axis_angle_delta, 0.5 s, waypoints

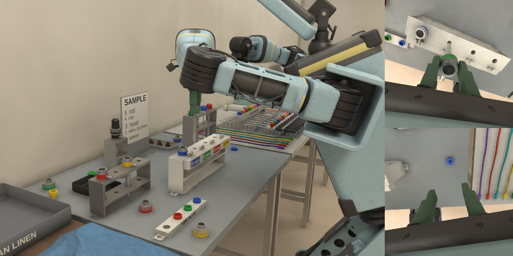R 423 -310 243, 0 0 -100, 0 -100 0, 44. L 482 74 256, 0 1 -100, -1 -100 -1, 31. Base. Camera 107 1190 501, 31 -91 -26, -94 -33 2

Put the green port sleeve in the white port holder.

right position: 0.0 0.0 0.0; rotation: -0.74 -0.66 -0.08 0.1
left position: -0.2 -0.1 -1.9; rotation: -0.85 0.53 -0.02 0.2; gripper: 2.5
